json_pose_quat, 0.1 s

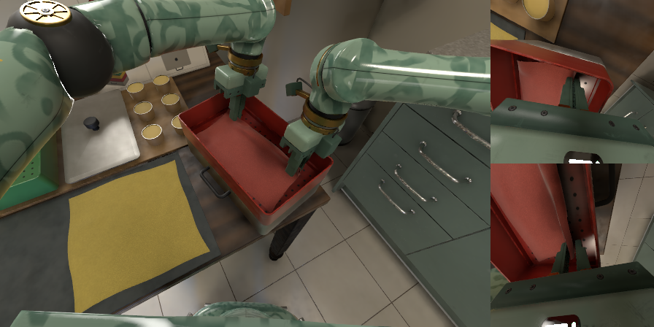R 434 -93 857, -14 16 -98, 63 -74 -21, 14. L 584 41 858, -14 16 -98, 64 -74 -22, 2. Base. Head 2 57. Camera 185 3 1248, 55 2 -84, 4 -100 0
{"right": {"position": [0.434, -0.093, 0.857], "rotation": [0.100, -0.933, -0.343, 0.039], "gripper": 0.014}, "left": {"position": [0.584, 0.041, 0.858], "rotation": [0.101, -0.931, -0.349, 0.039], "gripper": 0.002}, "base": [0.000, 0.000, 0.000], "head": [0.036, 0.993]}

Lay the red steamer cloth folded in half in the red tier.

{"left": {"gripper": 0.014}}
